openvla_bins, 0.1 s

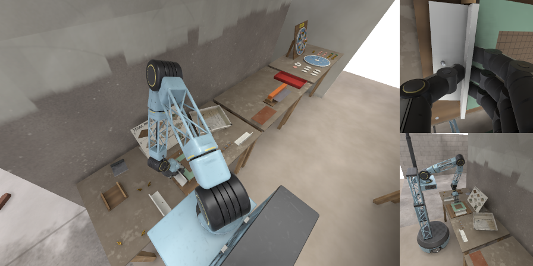R -156 270 1086, 28 38 88, 65 -75 12, 0, tips 0 -13 176, 30 10 178, 0 9 178, -30 8 178. Base. Head -43 50. Camera 1082, 0 -64 -77

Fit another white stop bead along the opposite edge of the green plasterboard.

128 128 128 128 128 128 0 128 128 128 128 128 128 128 128 128 128 128 128 128 128 128 128 128
